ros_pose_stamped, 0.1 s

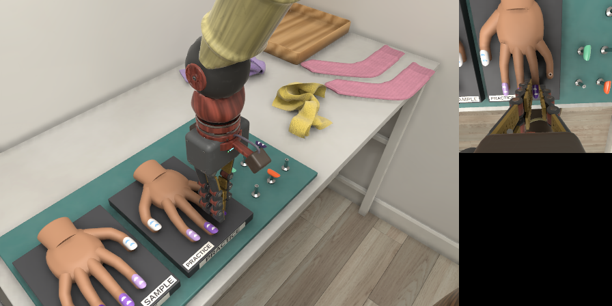R 505 -203 75, 0 0 -100, -39 -92 0, 13. Camera 358 181 586, 23 -69 -68, -94 -33 2
pose: {position: {x: 0.5046, y: -0.2027, z: 0.0746}, orientation: {x: 0.980, y: -0.198, z: 0.001, w: 0.000}}
gripper: {position: 0.0130}

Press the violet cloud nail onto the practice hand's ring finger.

pose: {position: {x: 0.5043, y: -0.2028, z: 0.0689}, orientation: {x: 0.980, y: -0.198, z: 0.001, w: 0.001}}
gripper: {position: 0.0002}
